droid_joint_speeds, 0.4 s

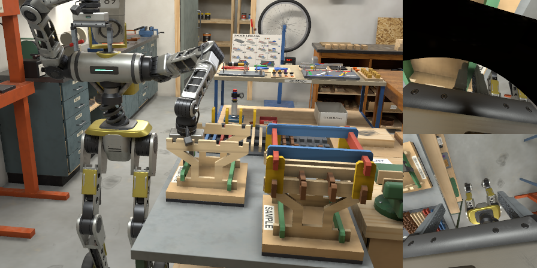R joints 145 1 -101 67 145 -104 67, 339 43 452, 0 0 -100, 0 -100 0, 110. L joints -59 131 32 83 120 -72 13, 444 390 86, -19 1 -98, -3 -100 -1, 11. Torso joints 439. Base. Camera 1816 579 661, -94 -10 -32, -11 99 1

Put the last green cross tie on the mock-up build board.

[0.00, 0.00, 0.00, -0.01, 0.00, 0.00, 0.00, 0.00, -0.06, 0.00, 0.00, -0.02, 0.00, 0.06, 0.00, 1.00, 0.000, 0.000, 0.000, 0.000]
